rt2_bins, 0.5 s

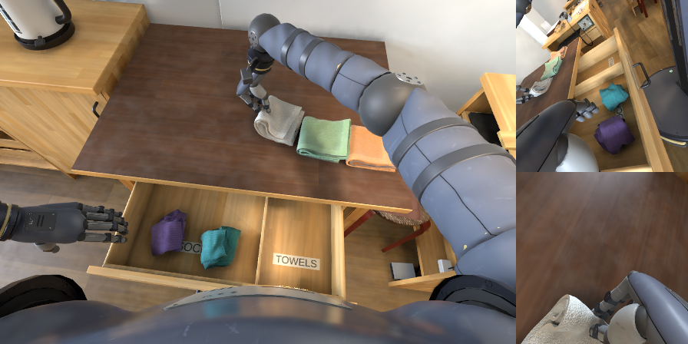R 613 -11 840, -17 -45 -88, 31 82 -48, 5, tips 14 30 125, 23 50 126, 7 50 127, -13 48 122, -28 49 109. L 230 350 863, 0 0 -100, -18 98 0, 96, tips 15 22 118, 21 -115 119, 4 -115 120, -12 -116 116, -28 -113 96. Base. Head 0 62. Camera 114 0 1396, 47 0 -88, 0 -100 0

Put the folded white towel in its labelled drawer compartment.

0 127 127 146 124 129 128 255 128 128 128 128 128 128 128 128 128 128 128 128 128 128 128 128 128 128 128 128 128 0 128 128 128 128 128 128 128 128 128 128 128 128 128 128 128 128 128 128 128 128
